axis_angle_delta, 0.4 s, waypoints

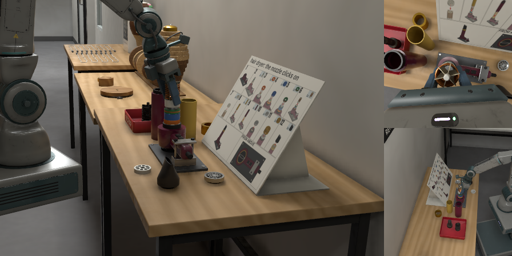R 440 -140 156, 34 -4 -94, -11 -99 1, 42. Base. Camera -388 -1275 471, 60 75 -27, 79 -62 3

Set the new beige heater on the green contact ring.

position: 0.0 0.0 -0.8; gripper: 3.7
base: 0.0 0.0 0.0
